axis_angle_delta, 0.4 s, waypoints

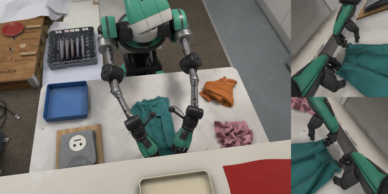R 824 -88 30, 0 0 -100, 85 53 0, 37, tips 15 21 124, 21 73 125, 4 73 125, -12 70 122, -27 73 109. L 812 47 28, 0 0 -100, -80 61 0, 37, tips 15 -20 125, 21 -73 125, 4 -72 125, -13 -72 122, -27 -72 110. Base. Camera 1156 -193 1093, -52 11 -85, 18 98 2

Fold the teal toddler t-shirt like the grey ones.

right position: 0.0 0.0 0.4; gripper: 3.5; thumb: 0.0 0.0 0.0; index: 0.0 0.0 0.0; middle: 0.0 -0.1 0.0; ring: 0.0 0.2 0.0; little: 0.0 0.2 0.0
left position: 0.0 0.0 0.4; gripper: 3.6; thumb: 0.0 -0.1 0.0; index: 0.0 0.0 0.0; middle: 0.0 0.0 0.0; ring: 0.0 0.0 0.0; little: 0.0 -0.2 0.0
base: 0.0 0.0 0.0
